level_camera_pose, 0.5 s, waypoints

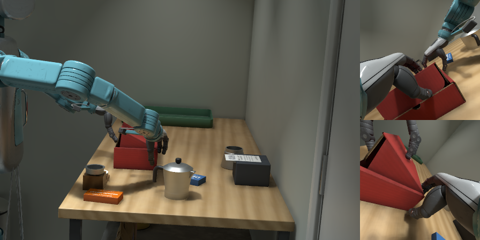R -52 498 1864, 4 94 34, 35 -33 88, 58, tips 15 11 124, 21 84 125, 4 83 126. L -164 441 1919, 46 87 -20, -89 46 -1, 60, tips 15 -8 124, 21 -83 126, 4 -84 125. Base. Camera 548, 1 19 98, 100 -6 0
R487625716504594534535467588058t500500500i500500500m500500500 L459610730546587480411546499060t500500500i500500500m500500500 B500500500

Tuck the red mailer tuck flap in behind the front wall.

R487625716504594534535467588057i500498500m500499500 L457613730511597479401511498051t500495500i500502500m500501500
